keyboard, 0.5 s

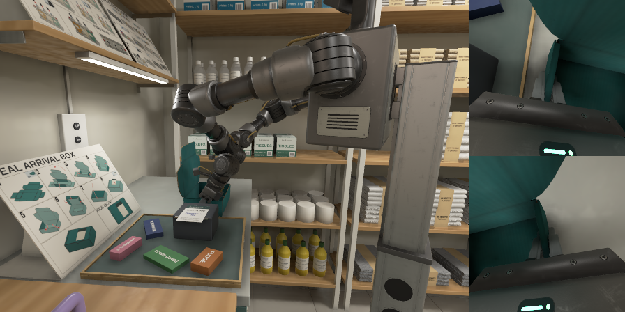R -113 368 1092, -56 83 8, 15 1 99, 10. L -136 373 883, -53 85 7, 13 0 99, 9. Base. Camera 396, 0 18 98, 100 -1 0

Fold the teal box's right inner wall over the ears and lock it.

R> f7 x3 L> x3
